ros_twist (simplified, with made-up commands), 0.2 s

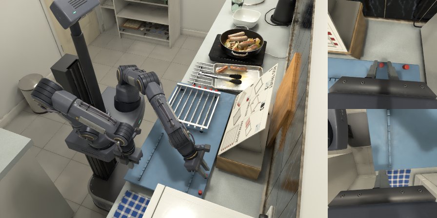R 332 -306 148, 0 0 -100, 100 1 0, 0. L 638 -198 108, 54 0 -84, 0 -100 0, 27. Base. Camera 744 -814 1164, -29 62 -73, 92 38 -5

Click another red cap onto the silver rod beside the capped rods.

right_twist: {linear: {x: 0.000, y: 0.000, z: 0.000}, angular: {x: 0.00, y: 0.00, z: 0.00}}
right_gripper: {position: 0.000}
left_twist: {linear: {x: 0.000, y: 0.000, z: 0.000}, angular: {x: 0.00, y: 0.00, z: 0.00}}
left_gripper: {position: 0.027}
cmd_vel: {linear: {x: 0.000, y: 0.000}, angular: {z: 0.00}}
